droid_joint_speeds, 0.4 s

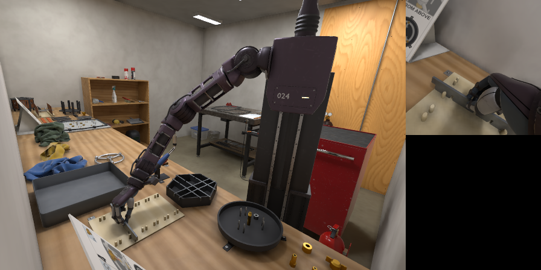R joints 7 55 -49 52 19 9 72, 392 -459 33, 18 20 -96, 93 -34 11, 0, tips 13 35 104, 20 46 105, 5 46 105, -8 33 50, -17 32 45. Torso joints 927. Base. Camera 796 7 521, -87 -40 -27, -43 90 6

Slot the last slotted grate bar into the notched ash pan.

[-0.04, 0.04, 0.04, 0.09, 0.01, -0.04, -0.01, 1.00, 0.000, -0.001, 0.003, 0.000, 0.000, 0.000, 0.000, 0.000, 0.000, 0.000, 0.000, 0.000, 0.000, 0.000, 0.000, 0.000, 0.000, 0.000, 0.000]
